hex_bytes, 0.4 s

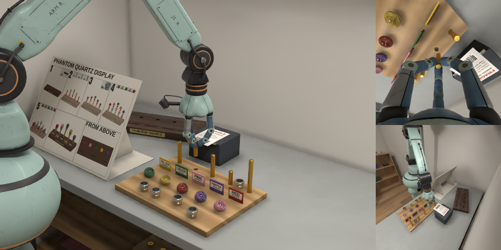R 27 582 1285, 0 100 0, 56 0 83, 6, tips 0 -11 146, 10 6 145, -10 6 145. Base. Camera 683, 0 38 92, 100 -1 0

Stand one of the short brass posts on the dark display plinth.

A429F35F080980478AFFF800800800800800800800800800800800800
